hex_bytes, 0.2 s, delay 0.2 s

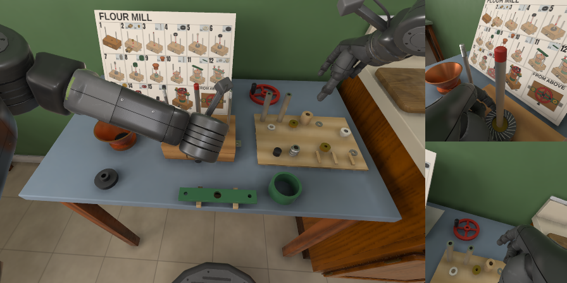R 255 288 398, -25 96 8, 32 0 95, 55, tips 15 0 125, 15 97 126, 6 44 74, -10 40 66, -22 39 60. L -42 414 375, 29 82 49, 85 1 -53, 34, tips 15 -13 124, 15 -78 126, 6 -45 62, -10 -43 56, -22 -42 51. Base. Head 4 45. Camera 1291, -1 79 61, 100 1 0

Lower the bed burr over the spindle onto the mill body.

800800800800800800B0480F85F79B80778E7708008008008008008008008008008008008008008008009637FF82D8007FF7C580080080781A80180E81A7FD80D814800800800800800
